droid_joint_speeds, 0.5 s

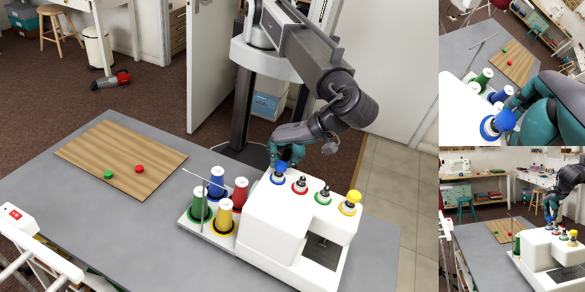R joints -40 93 255 -32 -112 116, 638 365 272, 0 0 -100, 11 -99 0, 15, tips 4 31 120, 24 64 123, 6 59 121, -8 28 65, -17 31 57. Torso joints 694. Base. Camera 1201 523 798, -65 -39 -65, -56 82 6

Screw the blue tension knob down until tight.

[0.00, 0.00, 0.000, 0.00, 0.00, 0.00, 0.69, 0.007, -0.019, 0.000, -0.001, 0.018, -0.002, -0.001, 0.021, 0.002, 0.000, 0.000, 0.006, -0.001, 0.000, 0.006, 0.000, 0.000, 0.000, 0.000]
